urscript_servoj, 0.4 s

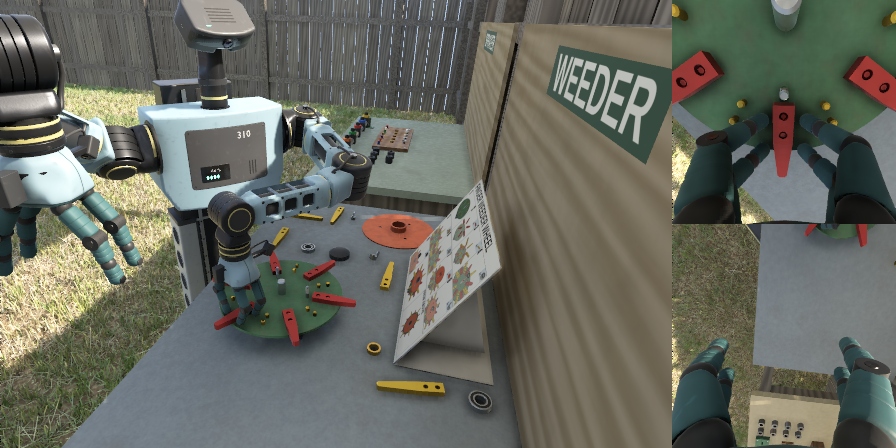R joints 135 43 -122 63 -62 105 144, 525 -358 359, 0 0 -100, 64 77 0, 112, tips 19 -66 131, 19 66 131, -19 66 131, -19 -66 131. L joints 80 -3 -88 85 -101 91 99, 384 -108 77, 0 0 -100, 98 20 0, 31, tips 19 24 131, 19 -24 131, -19 -24 131, -19 23 131. Torso joints 678. Base. Camera 1018 -340 619, -71 53 -46, 58 81 3
servoj([2.3565, 0.7447, -2.1363, 1.0943, -1.0876, 1.8371, 2.5193]) # right
rq_move(0) # right
set_thumb([0.019, -0.066, 0.131]) # right
set_index([0.019, 0.066, 0.131]) # right
set_middle([-0.019, 0.066, 0.131]) # right
set_ring([-0.019, -0.066, 0.131]) # right
servoj([1.3902, -0.0462, -1.5426, 1.4798, -1.7564, 1.5905, 1.7252]) # left
rq_move(184) # left
set_thumb([0.019, 0.024, 0.131]) # left
set_index([0.019, -0.024, 0.131]) # left
set_middle([-0.019, -0.024, 0.131]) # left
set_ring([-0.019, 0.023, 0.131]) # left
set_torso([0.678])
set_base([0.000, 0.000, 0.0000])

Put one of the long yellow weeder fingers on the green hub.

servoj([2.3567, 0.7428, -2.1360, 1.0948, -1.0870, 1.8373, 2.5215]) # right
servoj([1.4487, 0.1143, -1.4646, 1.6603, -1.6851, 1.6731, 1.7930]) # left
rq_move(179) # left
set_thumb([0.019, 0.025, 0.131]) # left
set_index([0.019, -0.025, 0.130]) # left
set_middle([-0.019, -0.025, 0.131]) # left
set_ring([-0.019, 0.025, 0.131]) # left
